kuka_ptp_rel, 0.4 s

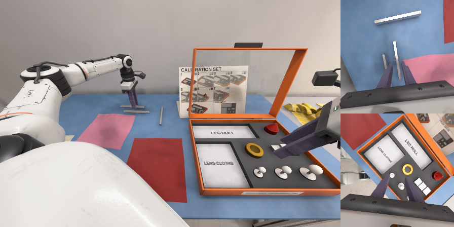R joints 85 26 -62 90 86 -103 -19, 504 -81 189, 9 19 -98, 99 -16 6, 55. L joints 95 76 -98 68 92 -88 -62, 439 599 64, 0 0 -100, -80 -60 0, 31. Torso joints 344. Base. Head 40 40. Camera 135 54 483, 59 49 -64, 64 -77 0

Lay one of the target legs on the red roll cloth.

R: PTP_REL {A1 10.10, A2 3.36, A3 -11.58, A4 7.39, A5 10.68, A6 -1.53, A7 0.42}
R: GRIP(51.7)
L: PTP_REL {A1 -2.49, A2 -0.78, A3 -4.25, A4 -0.85, A5 2.16, A6 6.31, A7 -0.35}
